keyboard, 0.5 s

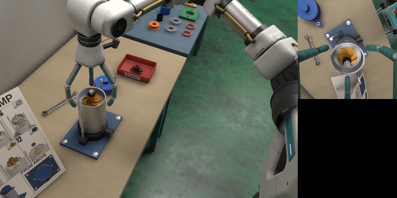R -103 616 595, 0 100 0, 16 0 -99, 105, tips 0 -59 200, 51 30 200, -51 30 199. Base. Camera 1573, 9 71 70, 99 -12 0

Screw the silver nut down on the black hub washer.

> r24 q9 x26 thumb 0 14 0 index -14 -8 0 middle 14 -8 0
